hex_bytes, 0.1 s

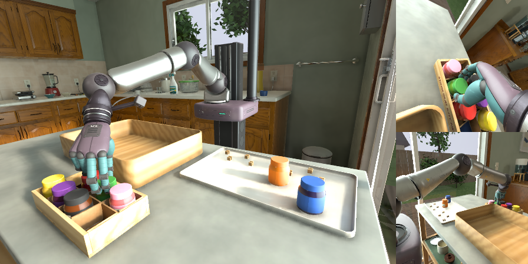R -224 227 415, -1 100 -1, 16 -1 -99, 42, tips 16 19 124, 24 76 126, 6 77 125, -10 43 56, -22 42 51. Base. Camera 298, -1 27 96, 100 5 0

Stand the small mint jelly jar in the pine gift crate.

8117FC78A80080080066B7F27F87FF8008008008008008008007E680D7F780A81E800800800
